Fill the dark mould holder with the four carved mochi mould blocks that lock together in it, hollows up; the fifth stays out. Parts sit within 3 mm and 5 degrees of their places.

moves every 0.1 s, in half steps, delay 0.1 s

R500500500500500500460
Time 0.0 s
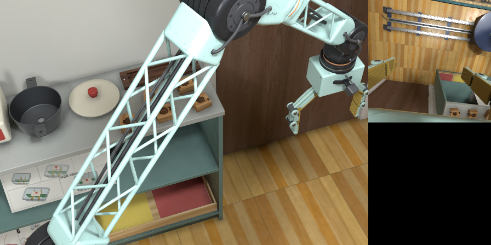C550 R583812509500600500405500470176e507655454

R488500510500502500460
R468502529500504500460
R442506553500514500460
R422510572500526500460
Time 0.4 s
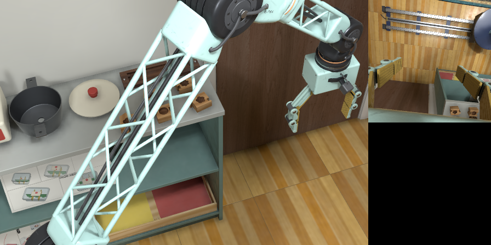C550 R577812515500600500403500475138e504655457

R408512583500536500460
R401512589500542500460
R398514592500546500463
R396516592501548503500
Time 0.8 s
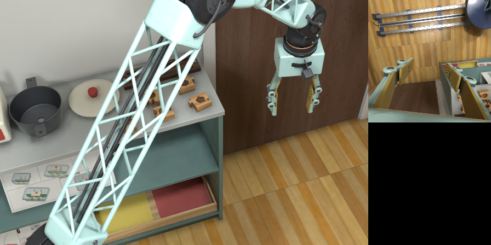C550 R557815533501600499400501504080e494654468

R397520590501550503500
R398522591503550503500
R400524591503548503500
R400528591503548503500
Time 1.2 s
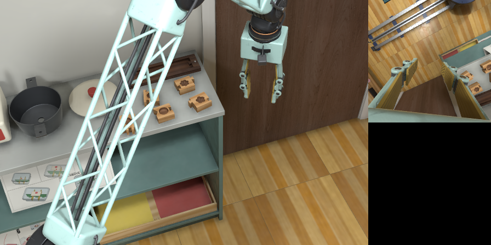C550 R539818549501600499406501535072e486656477

R401532589504548501500
R400536591504548501500
R402540587504548501500
R404548586503548503500
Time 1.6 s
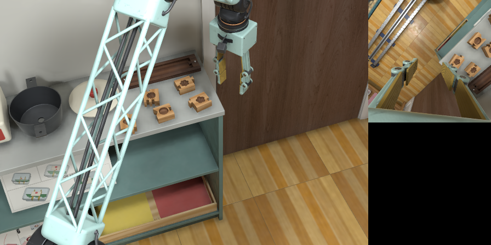C550 R518825568501600499424501565072e476661489

R408560583503546503500
R413570581504542501500
R426584567504532501500
R443592551504518501500
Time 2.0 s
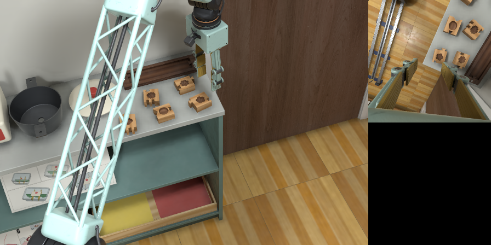C550 R500837584501600498448502585072e468671504

R467588533
R483572517506502502500
R499542504
R503518499
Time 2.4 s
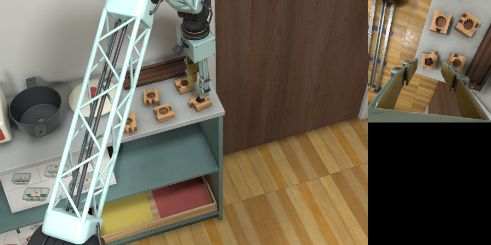C550 R493854590500600499453501588072e465684515

hold
hold
R503502499
R504518500500498500500
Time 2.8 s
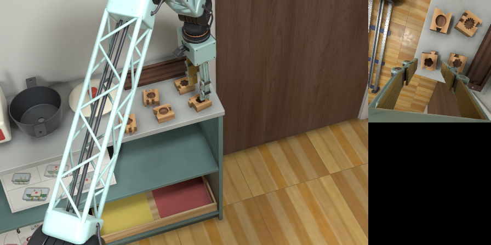C550 R493855590500600500453500588072e466683515

R507538498
R506554500500498500500
R504554500500498500500
R500546500
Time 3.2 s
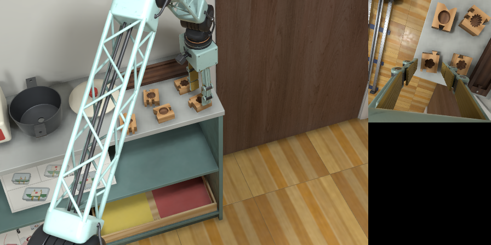C550 R494864590500600500452500588072e468690518

R500536500
R501520498
R501518496500498500469
hold
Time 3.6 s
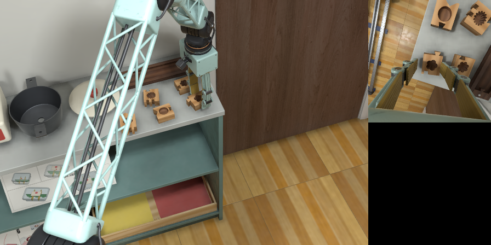C550 R494867591499600501451498587072e468691519

R503514492496500499500
hold
R500510496
hold
